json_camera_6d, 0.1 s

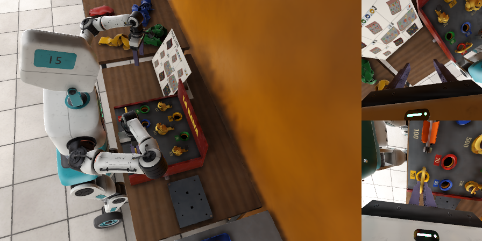R -225 171 1341, -1 69 73, 95 -21 21, 11. L -238 -357 1513, -6 55 83, -22 80 -55, 80. Base. Camera 1400, 6 -56 -83
{"right": {"position": [-0.225, 0.171, 1.341], "rotation": [-0.297, -0.697, 0.653, 0.955, -0.207, 0.214], "gripper": 0.011}, "left": {"position": [-0.238, -0.357, 1.513], "rotation": [0.973, 0.219, -0.072, -0.222, 0.805, -0.551], "gripper": 0.080}, "base": [0.000, 0.000, 0.000]}

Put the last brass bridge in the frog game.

{"right": {"position": [-0.224, 0.174, 1.347], "rotation": [-0.298, -0.694, 0.655, 0.954, -0.204, 0.218], "gripper": 0.000}, "left": {"position": [-0.238, -0.357, 1.513], "rotation": [0.973, 0.219, -0.072, -0.222, 0.804, -0.551], "gripper": 0.080}, "base": [0.000, 0.000, 0.000]}
